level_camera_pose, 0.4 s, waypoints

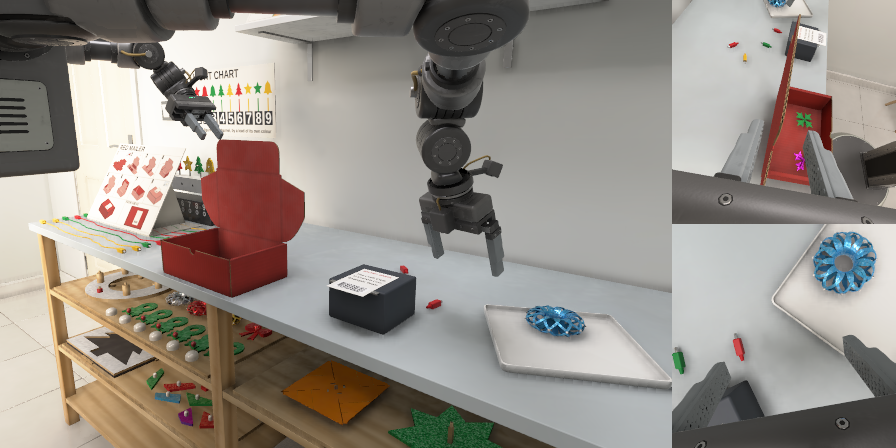R 222 225 723, 30 93 23, 61 0 -80, 110. L -310 30 1118, 60 64 -48, -62 -1 -79, 40. Base. Camera 1149, 0 22 97, 100 -1 0
R555556431530593523561500420110 L422507529560564452438499421040 B500500500

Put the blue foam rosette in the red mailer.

R597560426539590520546500411110
